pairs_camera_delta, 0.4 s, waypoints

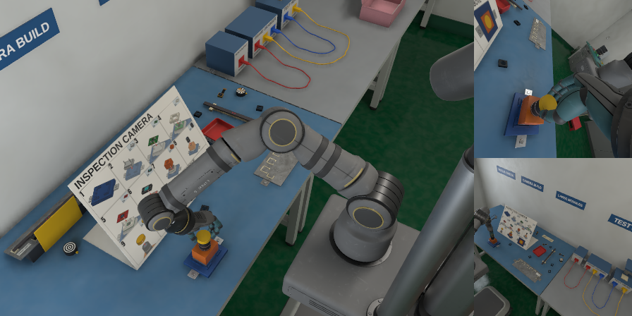R -84 193 1143, 0 66 75, 88 -36 32, 30, tips 12 17 104, 18 59 105, 4 59 105. Base. Camera 1092, 0 -67 -75

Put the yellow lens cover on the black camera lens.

position x=+1 y=+8 z=+8 rotation rx=-0.1 ry=+0.1 rz=+0.2 grip=-14 thumb thumb_x=+1 thumb_y=+20 thumb_z=-5 index index_x=+0 index_y=-13 index_z=-4 middle middle_x=+0 middle_y=-8 middle_z=-3 | base forward=+0 left=+0 turn_left=+0.0
